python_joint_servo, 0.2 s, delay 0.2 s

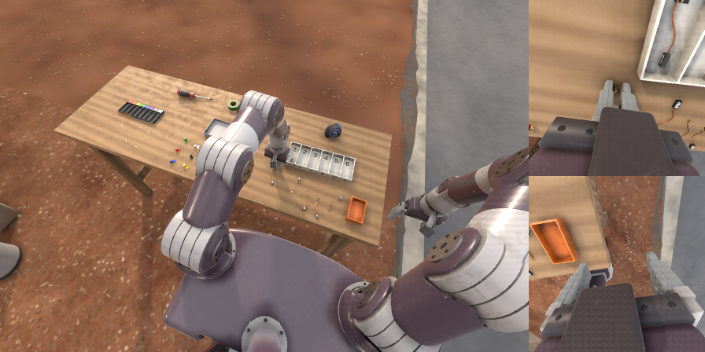R joints 24 29 36 92 0 24 -24, 405 -343 117, 0 0 -100, 0 -100 0, 94. L joints -3 62 19 70 0 30 0, 521 165 19, -2 0 -100, -5 -100 0, 15. Torso joints 776. Camera 7 23 836, 47 18 -86, 36 -93 0
right.servo_j([0.421, 0.503, 0.625, 1.599, 0.000, 0.414, -0.422])
right.gripper.move(0.094)
left.servo_j([-0.051, 1.081, 0.338, 1.221, -0.003, 0.518, 0.008])
left.gripper.move(0.015)
torso.move(0.776)

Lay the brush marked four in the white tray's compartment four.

right.servo_j([0.421, 0.505, 0.625, 1.597, 0.000, 0.416, -0.421])
left.servo_j([-0.050, 1.104, 0.340, 1.205, -0.003, 0.503, 0.007])
